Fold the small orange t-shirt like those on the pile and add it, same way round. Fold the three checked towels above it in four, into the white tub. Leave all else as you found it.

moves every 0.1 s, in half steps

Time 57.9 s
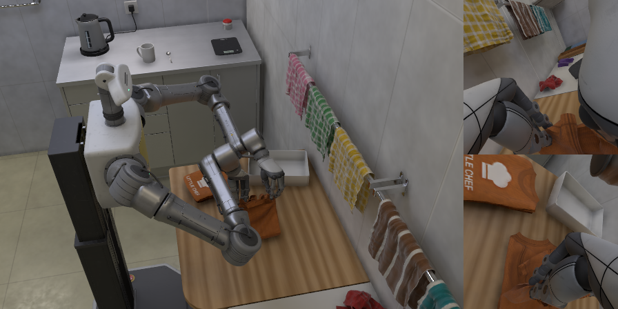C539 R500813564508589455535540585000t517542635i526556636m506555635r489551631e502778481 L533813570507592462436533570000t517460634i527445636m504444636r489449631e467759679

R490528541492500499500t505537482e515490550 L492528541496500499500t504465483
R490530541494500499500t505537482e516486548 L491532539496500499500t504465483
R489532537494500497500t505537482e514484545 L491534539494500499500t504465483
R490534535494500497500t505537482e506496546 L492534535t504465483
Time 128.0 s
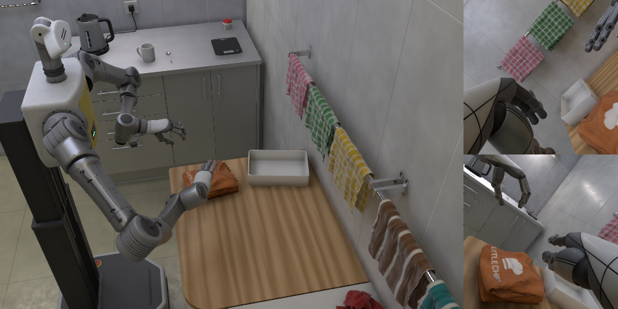C539 R467810578508590543515456589048t526587618i528643618m505659617r481654608e431745459 L435798641552582525416554498045t514480634i525419635m506419635r488418631e373764714

Rt483405516i498475515m501461517r506468520
Rt489434501i498480510m501469511r505470515
Rt495466495m501481505r503481508
Rm500490501
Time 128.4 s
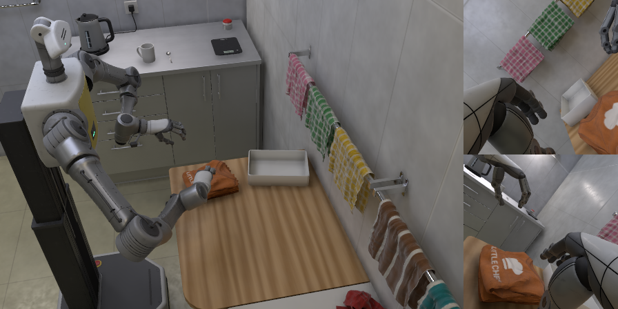C539 R467810578508590543515456589103t509494634i525613635m506617635r488617630e431745459 L435798641552582525416554498045t514480634i525419635m506419635r488418631e373764714

Rm500495500
hold
hold
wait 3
Re504504501 Le506506499
